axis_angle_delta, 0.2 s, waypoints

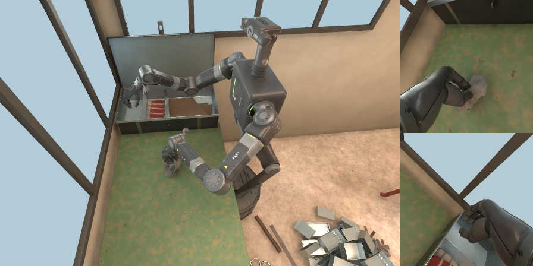R 630 -210 1064, 7 1 -100, 99 14 7, 17, tips 15 31 124, 21 63 125, 4 63 125, -13 63 122, -27 65 110. L 426 83 879, -22 17 -96, -76 59 27, 2, tips 17 -37 124, 21 -55 127, 5 -54 125, -12 -45 121, -28 -49 109. Base. Camera 392 777 1933, -10 -63 -77, -99 16 0

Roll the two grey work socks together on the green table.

right position: 0.0 0.0 0.0; gripper: 1.7; thumb: 0.0 0.0 0.0; index: 0.0 0.0 0.0; middle: 0.0 0.1 0.0; ring: 0.0 0.0 0.0; little: 0.0 0.0 0.0
left position: 0.4 -0.1 0.0; rotation: 0.46 0.83 0.32 3.1; gripper: 0.0; thumb: 0.4 -3.9 -2.1; index: -0.2 2.7 -1.3; middle: 0.0 0.9 -0.4; ring: 0.0 0.1 -0.1; little: 0.0 -0.1 0.0
base: 0.0 0.0 0.0
